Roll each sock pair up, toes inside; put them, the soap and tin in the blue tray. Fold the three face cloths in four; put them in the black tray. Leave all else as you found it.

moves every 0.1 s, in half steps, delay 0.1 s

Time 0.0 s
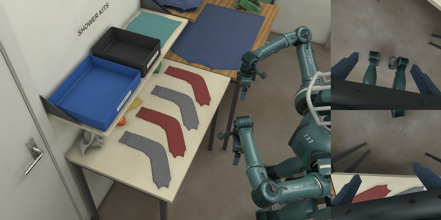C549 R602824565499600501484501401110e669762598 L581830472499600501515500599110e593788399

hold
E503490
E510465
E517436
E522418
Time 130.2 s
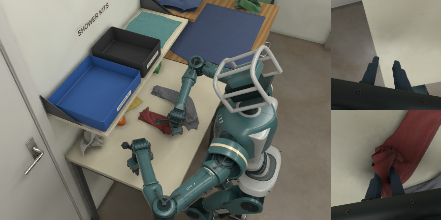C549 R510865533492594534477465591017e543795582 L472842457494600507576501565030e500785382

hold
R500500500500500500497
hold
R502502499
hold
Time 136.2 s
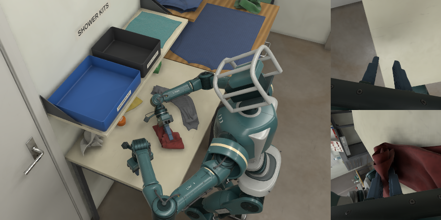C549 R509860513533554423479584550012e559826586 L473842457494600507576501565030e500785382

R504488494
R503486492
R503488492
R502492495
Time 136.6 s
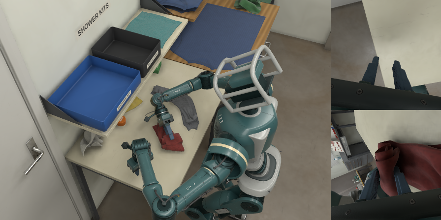C549 R509858511533554423479584550036e559826587 L473842457494600507576501565030e500785382

hold
hold
hold
R498500505506500504500
R496500511515500508500
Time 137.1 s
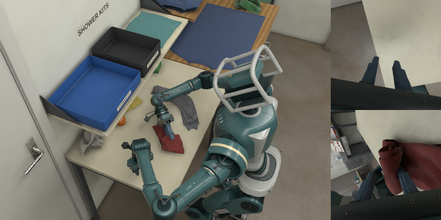C549 R509857511533554423479584550046e559825587 L472842457494600507576501565030e500785382

R494498516525500511500
R493498519533500513500
R491500519535500514500
R492504517535500514500
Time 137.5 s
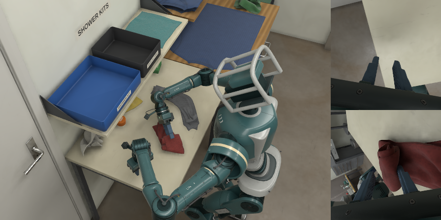C549 R508857513529566431474575561046e557820589 L472842457494600507576501565030e500785382

R495506513535500514500
R496506511536498516500
R496506511536498516500
R494506511535500514500
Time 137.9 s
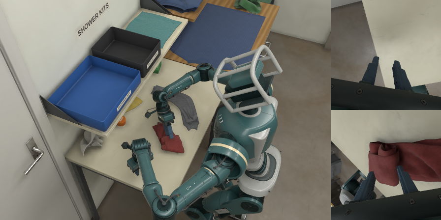C549 R507857517521585451467553578046e554813590 L472842457494600507576501565030e500785382

R495508509535502514500
R500508504535500514500
R500510500535500514500
R500510500534500515500
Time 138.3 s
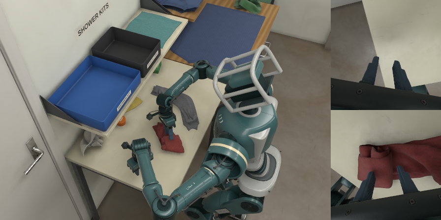C549 R506859519509597478462524589046e550807588 L472842457494600507576501565030e500785382

R502508499527500511500
R502504499519500509500
R500502500511500506500
hold
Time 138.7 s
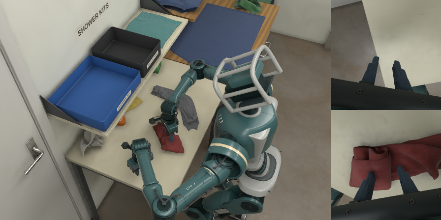C549 R506860519500600498461502592046e545803584 L473842457494600507576501565030e500785382

hold
hold
R501498497504504500504
R500494496510508502500
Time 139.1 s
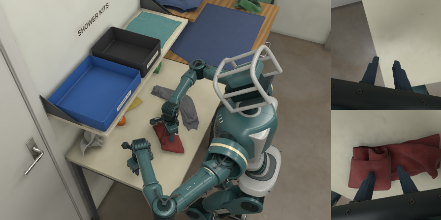C549 R506861519499600500461499592046e545803583 L473842457494600507576501565030e500785382

R500492491516514506500
R501492488520516506500
R502502490520514506500
R502514495520510506500
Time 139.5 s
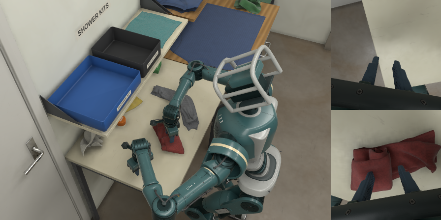C549 R506859517497599511469489594050e541800578 L473842457494600507576501565030e500785382

R501520497515506504500
R501518497510502502500
hold
hold
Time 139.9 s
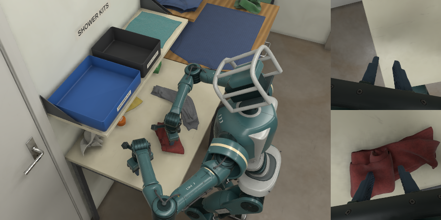C549 R506862516494598522474478594050e538800573 L473842457494600507576501565030e500785382

R500502500
hold
R500502500500500500466
R500504500
hold
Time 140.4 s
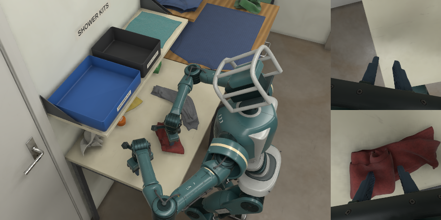C549 R506863516494597523474477594049e538801573 L473842457494600507576501565030e500785382

R501504502
R501504502
R500504500
R498504501500500500497
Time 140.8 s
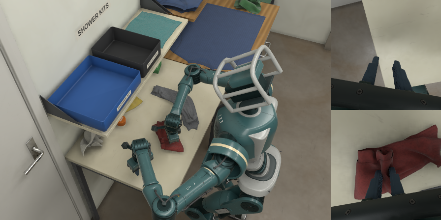C549 R507863516494597523474477594017e538801573 L473842457494600507576501565030e500785382

hold
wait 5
R500502500
R500500500495500498500
R501498497485500496500
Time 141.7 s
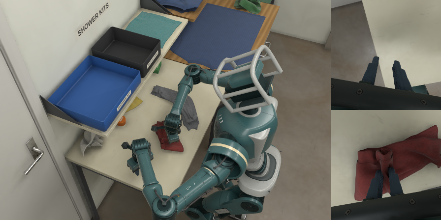C549 R506863516494597523474477594014e538801573 L473842457494600507576501565030e500785382

R501494497475500494500
R500490496468500493503
R499488494463500491500
R501488493463500491500
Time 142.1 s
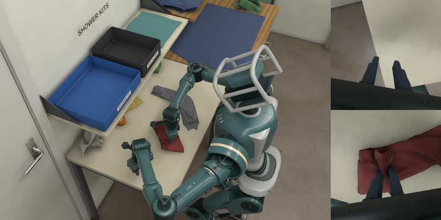C549 R507862515499600503474497596017e542803579 L473842457494600507576500565030e500785382

R500490491464502490497
R501492488464500490500
R501496488464500490500
R503498488464500490500
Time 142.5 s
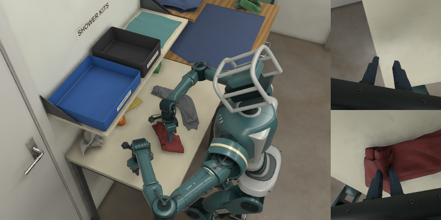C549 R507860513506597477475524594014e548808585 L472842457494600507576500565030e500785382

R502496486463500491500
R502496486463500491500
R500498487464500490500
R500498487465500492500
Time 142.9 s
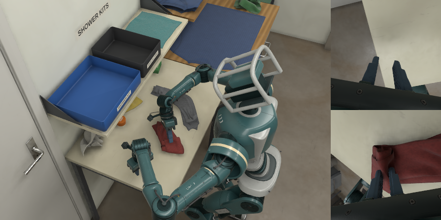C549 R508860511513587452477550584014e554814589 L473842457494600507576501565030e500785382

R502500486465502492500
R504500485464500490500
R501500484464500490500
R501500484464500490500
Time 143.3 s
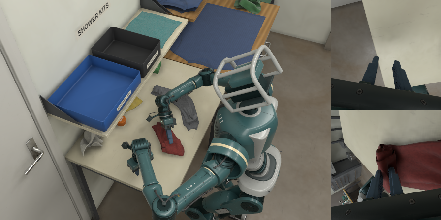C549 R508860507519570431482571568014e559822589 L473842457494600507576501565030e500785382

R503502488471500494500
R502500490480500494500
R500500496489500496500
hold
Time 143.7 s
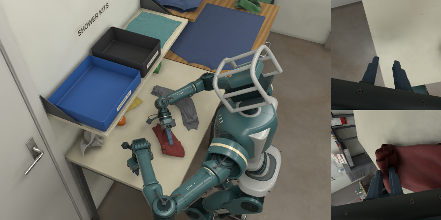C549 R508860505522555419486583553014e562829587 L473842457494600507576501565030e500785382

hold
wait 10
R501496497500500500530
R503490492
R503488492
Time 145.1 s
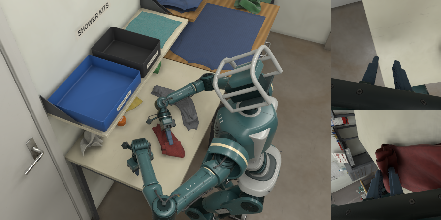C549 R508860505522555419486584553014e562829587 L472842457494600507576501565030e500785382

R501490493
R500492496
R501496497
hold
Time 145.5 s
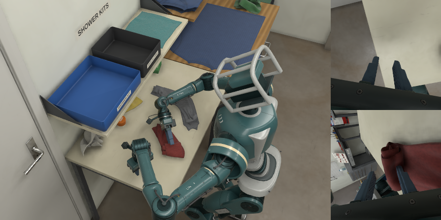C549 R509858503522555419486584553044e561828587 L472842457494600507576501565030e500785382

hold
R500500504507500501500
R499500507515500504500
R497500512526500508500
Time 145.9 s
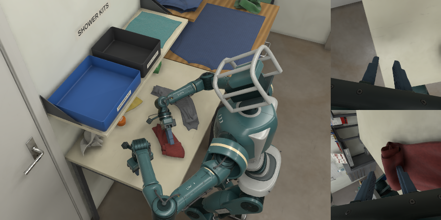C549 R509857504522556420486583554044e561828587 L472842457494600507576501565030e500785382

R496500515533500509500
R496500515537500509500
R497502512537500509500
R499502512538500511500
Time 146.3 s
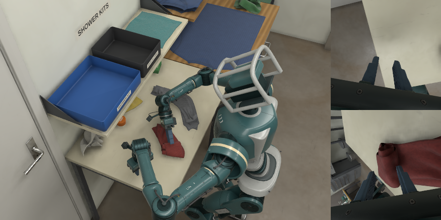C549 R508857507517576437480565573044e557821589 L472842457494600507576501565030e500785382

R498504510538500511500
R498504510537500509500
R498506510537498509500
R497506508536498510500
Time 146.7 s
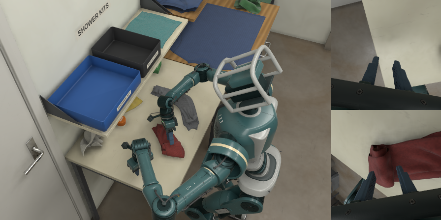C549 R508858509511590458477544587044e552812588 L473842457494600507576501565030e500785382

R499506503536500510500
R500506500537500509500
R502506499537500509500
R502506499530500508500
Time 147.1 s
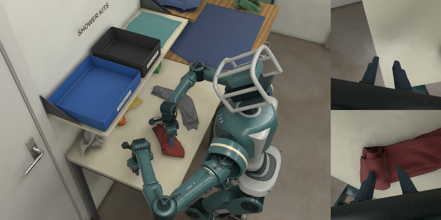C549 R507859510504599487474514596044e545806582 L473842457494600507576501565030e500785382

R500504500520500506500
R500502500511500504500
hold
hold
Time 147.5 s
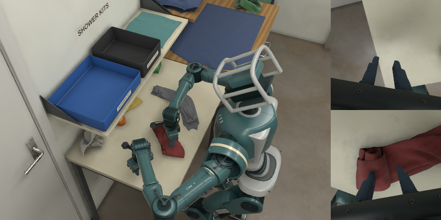C549 R507860510500600500474500597044e541802577 L472842457494600507576501565030e500785382

hold
R500490500504504500494
R501480497510510502500
R506478484516518501500
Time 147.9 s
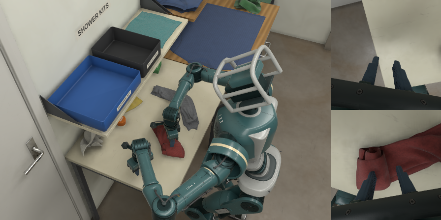C549 R507858510499600502476498597039e540802577 L472842457494600507576501565030e500785382

R513486472521526501500
R518496463521528501500
R520502458520528500500
R521506455520528500500e474492430
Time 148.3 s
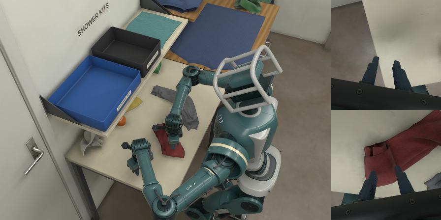C549 R510856503500599516494484599038e535798567 L472842457494600507576501565030e500785382

R521512455520526500500e476484425
R514526469515518500500e484484441
R508540485511512499500e492496464
R503540496506506499500e497512479
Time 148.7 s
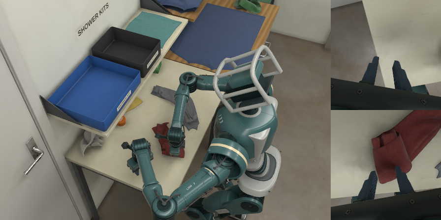C549 R514860496503596528510472595038e531796553 L473842457494600507576501565030e500785382

R502530499504500500500
R501516502
R500506500500500500500
hold
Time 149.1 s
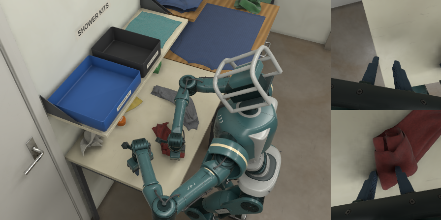C549 R514865495503595531511469594038e530798550 L473842457494600507576501565030e500785382

hold
R500502500500500500462
hold
hold
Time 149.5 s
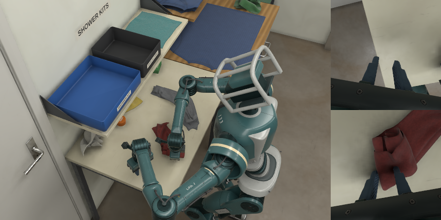C549 R514866495504595531511469594028e530798550 L473842457494600507576501565030e500785382

hold
hold
hold
hold
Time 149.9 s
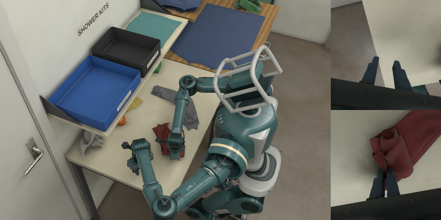C549 R514865495504595531511469594006e530798550 L473842457494600507576501565030e500785382

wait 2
R500498500491498500500
R501492502483498501500
R501484502475498503500
R499478503469496504500
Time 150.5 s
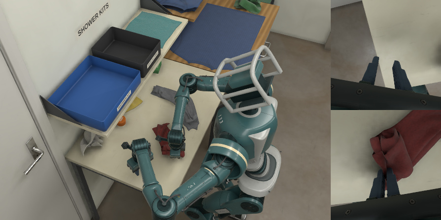C549 R514864496503597523511477597006e531798553 L472842457494600507576500565030e500785382

R499474503466496503500
R500476504466494503500
R500478509465492501500
R499480512465488501500
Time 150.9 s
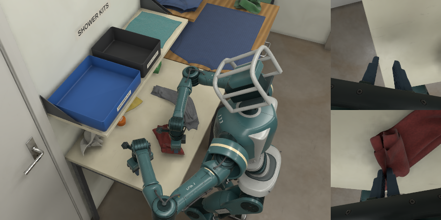C549 R514860496500600502508498600006e535799567 L472842457494600507576500565030e500785382

R498482514467486500500
R498484514467486500500
R498484514467486500500
R499486516469486499500
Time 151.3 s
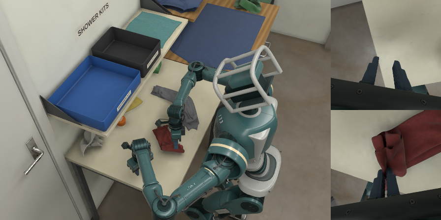C549 R514856499501597477498523597006e543803580 L472842457494600507576500565030e500785382

R497490517468484497500
R494494520467484496500
R493496523469484495500
R493498523469484495500
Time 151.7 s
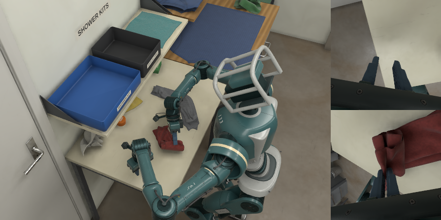C549 R513854503507589456488545589006e551809589 L472842457494600507576500565030e500785382

R493500523469484495500
R494502525469482495500
R492504526471482494500
R489508525470482492500
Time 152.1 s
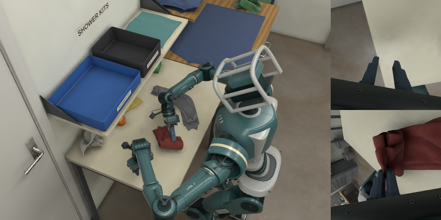C549 R512854509519575437480566572006e558815592 L473842457494600507576501565030e500785382

R488514526472482491500
R488518526472482491500
R490516520477486493500
R493512514484490494500
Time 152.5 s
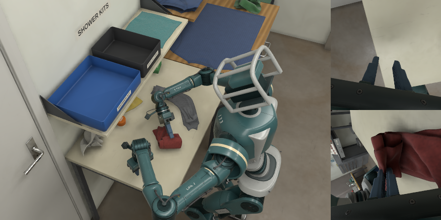C549 R509857514532559426477581554005e559821590 L472842457494600507576501565030e500785382

R496506506492494497500
hold
hold
hold
R498508505
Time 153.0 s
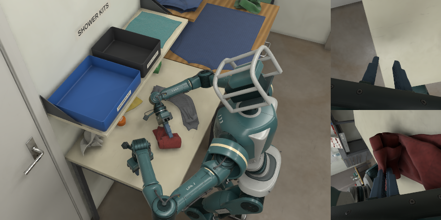C549 R509858515536554424477584549005e558823587 L473842457494600507576501565030e500785382

R496514511
R497512508
hold
hold
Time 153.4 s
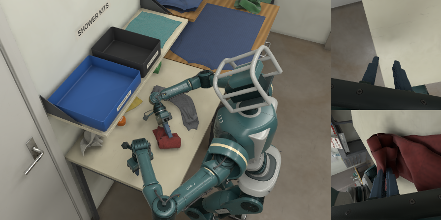C549 R508860517536554424477584549005e558824587 L472842457494600507576501565030e500785382

R500500500501500502500
hold
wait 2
R503494496500500500537
R504488494
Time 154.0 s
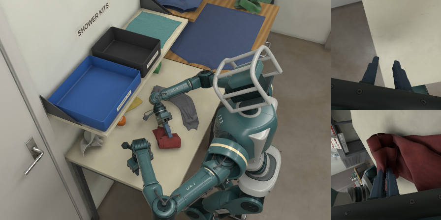C549 R508860517535555424477584549005e558824587 L473842457494600507576501565030e500785382

R505484491
R505486491
R502492495
hold
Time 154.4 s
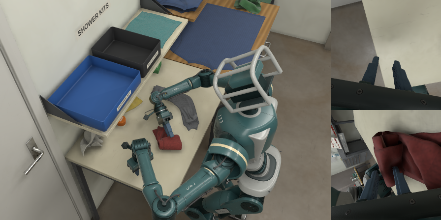C549 R509858515535555424476584550030e558823588 L472842457494600507576501565030e500785382

hold
hold
R500500504508500503500
R497498508516500506500
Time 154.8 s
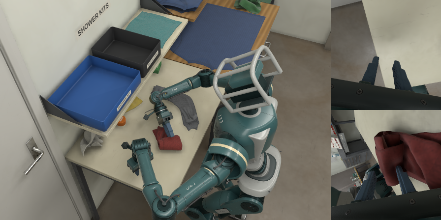C549 R509857515535555424476583550042e558823588 L472842457494600507576501565030e500785382

R493498514525498511500
R492498517531498514500
R492500517534500515500
R493502514534500517500
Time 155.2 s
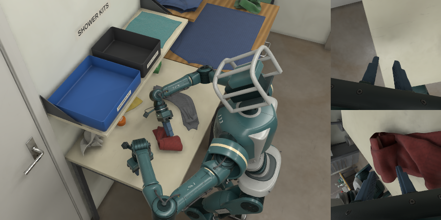C549 R508856518530571437469570565042e556818590 L472842457494600507576501565030e500785382

R494504511534500517500
R496506511534500515500
R496506511535500514500
R495504509536500516500
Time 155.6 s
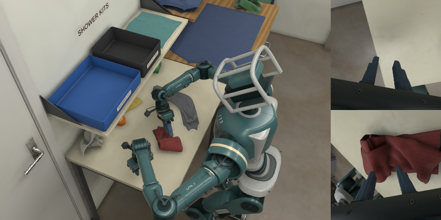C549 R506857521521588457462548580042e554811591 L473842457494600507576501565030e500785382

R496504506534500517500
R500506504534500517500
R501508502534500517500
R501508497534500515500
